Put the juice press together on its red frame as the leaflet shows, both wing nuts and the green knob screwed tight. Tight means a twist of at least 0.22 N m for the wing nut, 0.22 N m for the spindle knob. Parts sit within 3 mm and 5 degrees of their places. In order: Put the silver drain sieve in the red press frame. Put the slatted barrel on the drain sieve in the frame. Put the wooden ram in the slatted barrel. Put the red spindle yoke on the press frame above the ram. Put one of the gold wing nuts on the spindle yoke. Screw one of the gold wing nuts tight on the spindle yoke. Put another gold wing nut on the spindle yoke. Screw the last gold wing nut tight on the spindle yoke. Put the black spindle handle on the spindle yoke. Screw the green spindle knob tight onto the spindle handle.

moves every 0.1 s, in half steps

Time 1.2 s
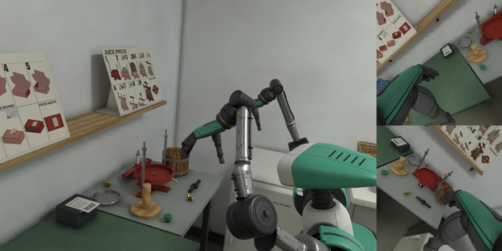C516 R574600609500600500405500530096t515488623i521606624m504606625r487607622l472604602e639623608 L517596493500600499595500470096t515512623i521394624m504394625r487393622l472396602e544604423

hold
R498486499502494507500
R492468499505486516500
R485444499507474530500
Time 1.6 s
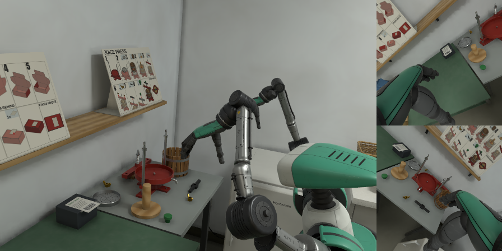C516 R572596609492600502403492524096t515488623i521606624m504606625r487607622l472604602e639623608 L517596493500600499595500470096t515512623i521394624m504394625r487393622l472396602e544604423

R479426499507466542500
R480424502505464544500
R482434503504468539500
R489456503501480528500
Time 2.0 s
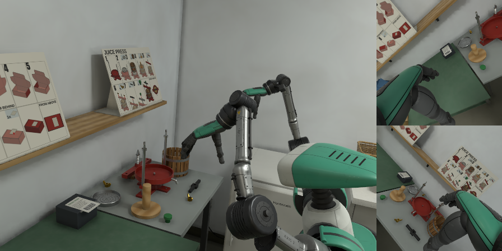C516 R567581609465594500406465501096t515488623i521606624m504606625r487607622l472604602e638622607 L517596493500600499595500470096t515512623i521394624m504394625r487393622l472396602e544604423

R494478500
R500494500499498504500
hold
hold
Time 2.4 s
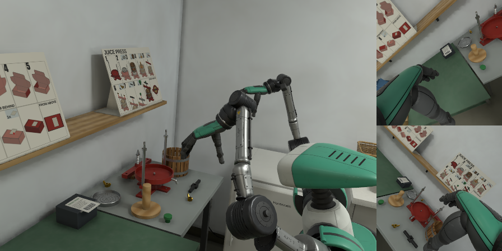C516 R567580609462592499408462499096t515488623i521606624m504606625r487607622l472604602e638622607 L517596493500600499595500470096t515512623i521394624m504394625r487393622l472396602e544604423

R500500500 B501499500
B504497501
B509495502
B514492502
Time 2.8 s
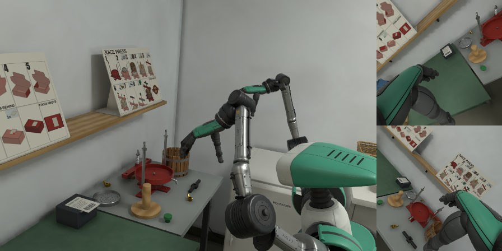C516 R565579611462592499408462499096t515488623i521606624m504606625r487607622l472604602e637622609 L516596494500600499596500470096t515512623i521394624m504394625r487393622l472396602e543604424

B519489503
B523487504
B527485505
B531483505
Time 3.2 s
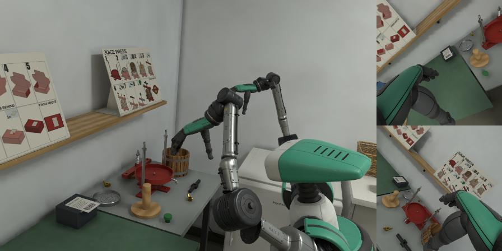C516 R556580618462592499408462498096t515488623i521606624m504606625r487607622l472604602e628622616 L508596501500600499596500472096t515512623i521394624m504394625r487393622l472396602e536604431

L500498500 B534481506
B537479506
B539478507
B540477507
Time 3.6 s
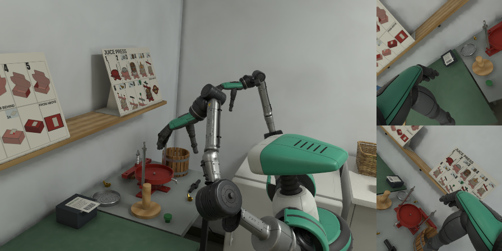C516 R541580629462592498408462496096t515488623i521606624m504606625r487607622l472604602e614622628 L495596512500600499596500473096t515512623i521394624m504394625r487393622l472396602e526604441

B541476507
L501500498 B542476507
B542477508
B541477507
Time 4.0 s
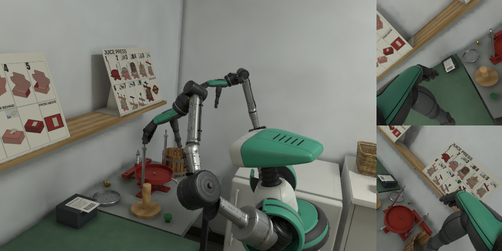C516 R524580642462592497408462494096t515488623i521606624m504606625r487607622l472604602e598622642 L481596523500600499597500475096t515512623i521394624m504394625r487393622l472396602e513604453

B540477507
B538478506
B535480506
B532482506
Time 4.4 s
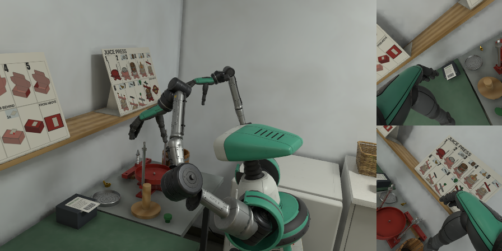C516 R510580653462592496408462493096t515488623i521606624m504606625r487607622l472604602e583622654 L469596533500600499597500477096t515512623i521394624m504394625r487393622l472396602e502604464

B529484505
B525486504
B521488504
B517490503
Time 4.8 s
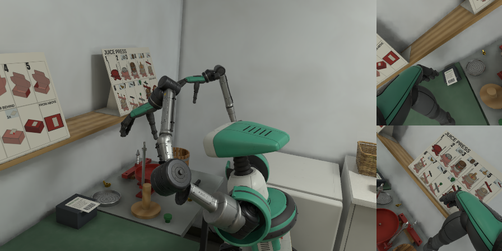C516 R500580659462592496408462491096t515488623i521606624m504606625r487607622l472604602e572622662 L460596539500600499598500478096t515512623i521394624m504394625r487393622l472396602e494604470

B512493502
B507496501
hold
hold
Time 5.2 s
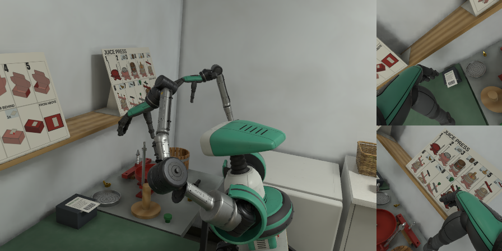C516 R497580661462592496408462491096t515488623i521606624m504606625r487607622l472604602e569622665 L458596540500600499598500479096t515512623i521394624m504394625r487393622l472396602e491604473

hold
hold
hold
hold
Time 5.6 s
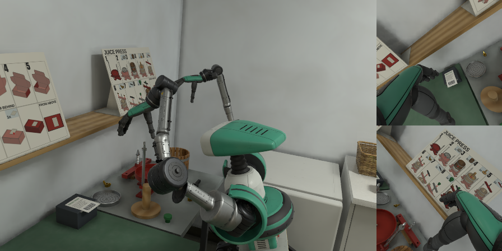C516 R497580661462592496408462491096t515488623i521606624m504606625r487607622l472604602e569622665 L458596540500600499598500479096t515512623i521394624m504394625r487393622l472396602e491604473

hold
hold
Lt500502499i500497498m500499499
Lt500509496i500489495m500493497r500497498l500499499
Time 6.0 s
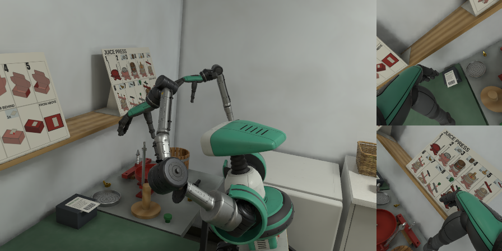C516 R498580660462592496408462491096t515488623i521606624m504606625r487607622l472604602e569622665 L458596540500600499598500479096t515513623i521394624m504393625r487393622l472396602e491604473

Lt500517490i500481488m500485491r500489494l499493495
Lt498519487i500479486m500483489r500485491l499489492
Lt499516488i500486489m500483487r500484488l498481484
Lt499509492i500492492
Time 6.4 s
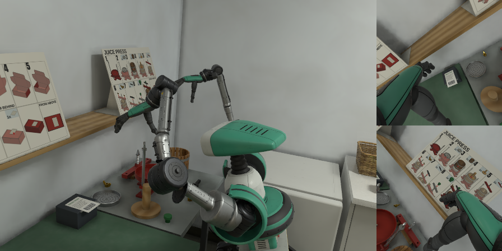C516 R498580660462592496408462491096t515488623i521606624m504606625r487607622l472604602e569622665 L458596540500600499598500479096t514534609i521373610m504374612r487377611l471382592e491604473

Lm500494494r500493494
Lr500494495l499496495
L500502500t501500499m500499499r500496497l499497496
L493518508500506500500e501502490
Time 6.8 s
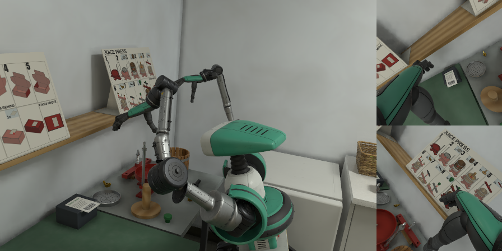C516 R498580660462592496408462491096t515488623i521606624m504606625r487607622l472604602e569622665 L458596540500600499598500478096t514536607i521371607m504370608r487370605l470378587e491604473

L486542518500512500500e501508477
L475572530501520503500e495520469
L468596540501528503500e484540472
L462610546502530501500e474554483
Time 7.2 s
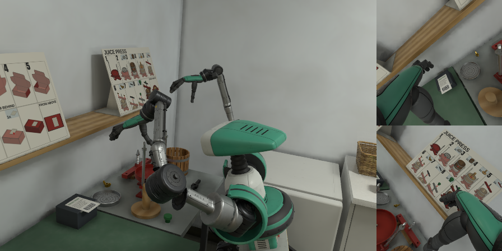C516 R498580660462592496408462491096t515488623i521606624m504606625r487607622l472604602e569622665 L453612547499600499593501463096t515536606i521371607m504370608r487370605l470378587e490608468

L460612550502530501500e471560493
L457608553502530501500e467568504
L454606557502530501500
L447600560501530503500
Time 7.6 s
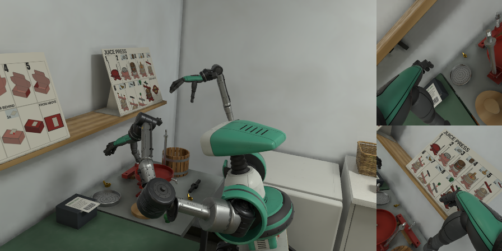C516 R498580660462592496408462491096t515488623i521606624m504606625r487607622l472604602e569622665 L444634558499600500583501444096t515536606i521371607m504370608r487370605l470378587e483621469

L442596563503530503500
L435592565503528503500
L430588567504526501500
L432588572502524501500e483540564
